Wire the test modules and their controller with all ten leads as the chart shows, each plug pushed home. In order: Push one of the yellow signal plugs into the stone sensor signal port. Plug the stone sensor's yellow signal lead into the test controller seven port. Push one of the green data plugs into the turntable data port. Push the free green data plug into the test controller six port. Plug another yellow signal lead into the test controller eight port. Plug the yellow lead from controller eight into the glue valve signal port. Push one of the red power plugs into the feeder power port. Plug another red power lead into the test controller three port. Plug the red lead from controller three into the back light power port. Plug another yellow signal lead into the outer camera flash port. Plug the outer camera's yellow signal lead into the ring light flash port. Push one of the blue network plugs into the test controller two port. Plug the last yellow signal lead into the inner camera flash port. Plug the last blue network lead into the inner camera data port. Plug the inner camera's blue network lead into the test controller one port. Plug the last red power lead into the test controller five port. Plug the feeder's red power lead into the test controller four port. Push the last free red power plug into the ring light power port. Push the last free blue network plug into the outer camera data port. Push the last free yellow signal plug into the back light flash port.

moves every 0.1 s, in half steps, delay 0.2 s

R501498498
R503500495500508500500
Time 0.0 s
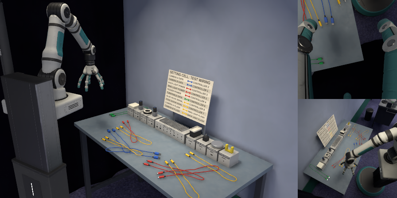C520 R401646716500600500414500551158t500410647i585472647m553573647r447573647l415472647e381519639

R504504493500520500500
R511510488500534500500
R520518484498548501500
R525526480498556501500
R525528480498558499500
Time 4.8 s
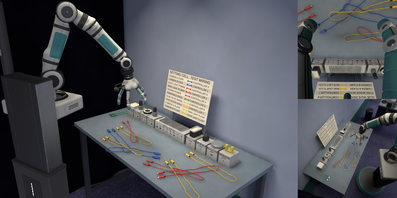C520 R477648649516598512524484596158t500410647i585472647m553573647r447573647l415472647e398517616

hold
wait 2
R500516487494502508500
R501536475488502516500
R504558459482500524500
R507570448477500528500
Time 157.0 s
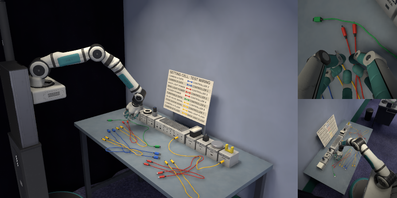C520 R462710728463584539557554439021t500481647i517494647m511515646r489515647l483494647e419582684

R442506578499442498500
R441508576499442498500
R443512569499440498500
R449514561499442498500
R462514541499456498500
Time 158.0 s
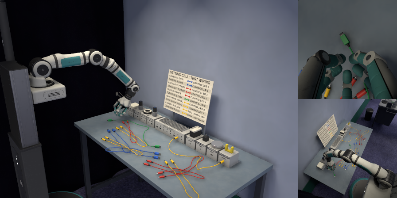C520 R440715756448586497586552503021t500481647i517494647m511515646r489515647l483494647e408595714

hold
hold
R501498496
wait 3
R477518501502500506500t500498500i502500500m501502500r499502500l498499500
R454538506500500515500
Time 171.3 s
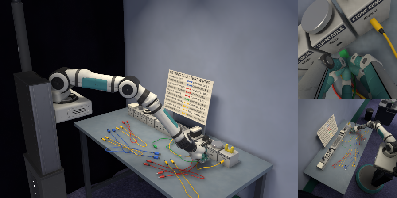C520 R583722607558567547449574457004t500490645i511496646m507507646r493508647l489496647e476607588

R512498513
R509496508
R506496507
R506496507
R504496507
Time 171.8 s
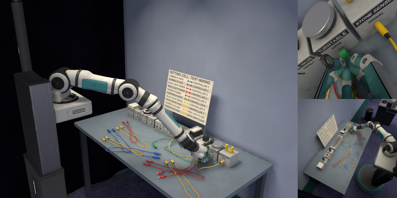C520 R586722610557567548448575459004t500490645i511496646m507507646r493508647l489496647e476612589

hold
hold
R499498504511500488500
R497500505522500475500
R497500503526500469500i492503496m493493495r507492495l508503495
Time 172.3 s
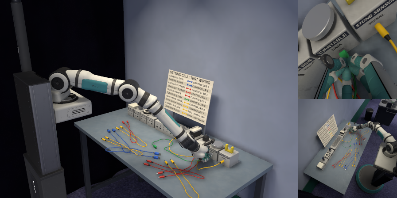C520 R587722610557566549448575459005t500490645i511496646m507508647r493508647l489496647e475613589

R500498500524500470500t500505498i491504495m492492494r507491494l510503494
R504496505516500478500t500505497i490504494m492491493r508490493l511504493
R507494508t500506497i488504493m491490492r509489492l512504493
R512492511t500507496i487504492m490489491r510488491l513504492
R514492512
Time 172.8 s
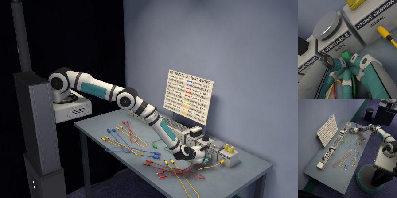C520 R586723610568544558465590474004t500491645i511496646m507508646r493508647l490497646e473622585

R513492515
R510494514
R513492517
R516492518
hold
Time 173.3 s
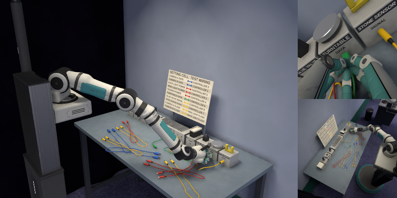C520 R588723611569543558465590474004t500491645i510496646m507507646r493508646l490496646e473624586

R513492515
R505492509i488504493m490490492r510490492
R499494504i487505492m489489491r511489491l513505492
R494496502
R491498498m489489491
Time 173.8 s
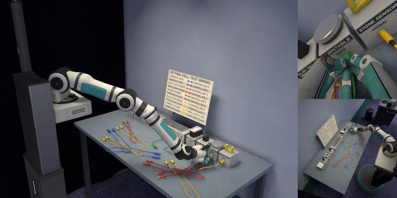C520 R588722611569543558465590474004t500491645i510496646m508508646r492508647l490496646e473624586

hold
hold
Rm489489491
hold
hold
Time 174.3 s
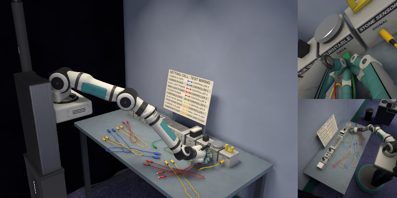C520 R588722611569542559466591474004t500491645i510496646m508507647r493507646l490496646e473623586

hold
hold
hold
hold
hold
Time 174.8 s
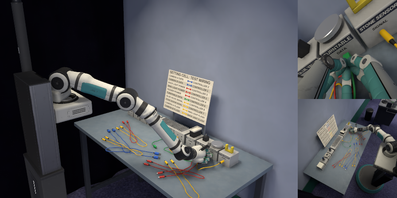C520 R588722611569542559466591474004t500491645i510496646m508508647r493507646l490496646e473623586

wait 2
R498498501t500505497i489504493m490490492r509490492l511504493
R501498502t500498499i497501497m495498496r504498496l503501496
R501496504t500490501i507498500m502507499r497507499l493498499
Rt500488502i511497501m505510501r494511501l489497501
R499498502t500490502m505511501r494511501
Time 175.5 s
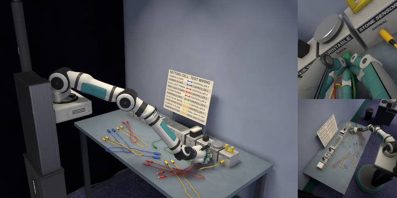C520 R588722611569542559466591474006t500489645i511496646m509508646r492508646l489496646e473624586

Rm504510501
Rm502503500r498503500
R499496502l499500500
Rm500498500
Rm499499500r500499500
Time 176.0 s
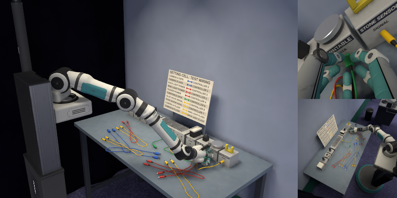C520 R588722612569542559466591474030t500478647i521493647m514520647r486519646l479493647e473624586

R498490501
R498484499
R493474496
R487466491t500502500i498501500m499499500r501499500l502501500
R478450482t500504500i496501500m498496500r503497500l504501500
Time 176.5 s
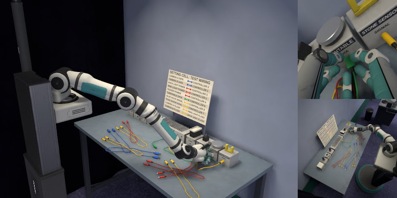C520 R588721612569542559466591474029t500478647i521493647m513518646r486518646l479493647e473623586

R466446479498498501500t500503498i495502497m497496498r503497498l505502497
R461458497492484502500t500501500i498501500m500499500r501500500l501500500
R457478523489466505500i499500500m499500500r500501500l501500500
R444486544485456507500t500503499i495501498m497496498r502496498l504501498
R431484556481452506500t500501500i500500501m500500501r500500501l500500501
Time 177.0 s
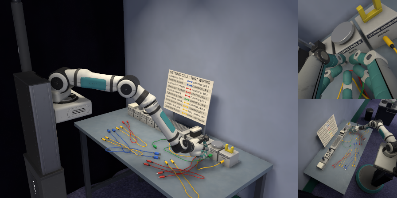C520 R581710610564545562468589469022t500481646i518494646m511515646r489516646l482494646e475605583

R425482562480450502500i499500500m500499500r499500500l501500500
R421482565482452501500t500503499i496502498m498497498r502497498l504502498
R421482565482454501500t500499500i501500500m500501500r499501500l499500500
R421482565481454499500t500499501m501501501r500500502
R423482565482454497500t500498501r499501502l497499502
